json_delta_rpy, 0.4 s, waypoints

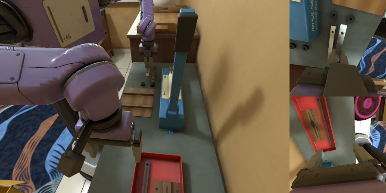R 481 -327 196, 0 0 -100, -96 -29 0, 94. L 319 253 68, 0 0 -100, -96 -29 0, 15. Base. Camera 624 -451 524, -32 67 -67, 92 40 -4

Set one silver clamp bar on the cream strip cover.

{"right": {"position": {"x": 0.4, "y": -0.5, "z": -0.4}}, "left": {"position": {"x": 69.8, "y": -47.5, "z": 59.5}, "rotation": {"roll": 0.0, "pitch": 0.1, "yaw": 0.0}, "grip": 0.10}}
